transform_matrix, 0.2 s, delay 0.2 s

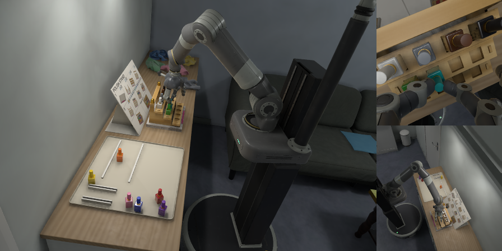R 417 -423 930, 0 -18 -98, -58 -80 14, 9, tips 0 -18 175, 30 94 177, 0 14 178, -30 95 176. Base. Camera 558 920 1687, -16 -81 -57, -99 10 13
matrix: 0.815 -0.579 0.002 0.417 -0.569 -0.803 -0.176 -0.423 0.104 0.142 -0.984 0.930; gripper: 0.009; thumb: 0.000 -0.018 0.175; index: 0.030 0.094 0.177; middle: 0.000 0.014 0.178; ring: -0.030 0.095 0.176
base: 0.000 0.000 0.000

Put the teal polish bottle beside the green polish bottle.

matrix: 0.816 -0.579 0.003 0.417 -0.569 -0.803 -0.176 -0.423 0.104 0.141 -0.984 0.924; gripper: 0.000; thumb: 0.000 -0.005 0.170; middle: 0.000 -0.006 0.168
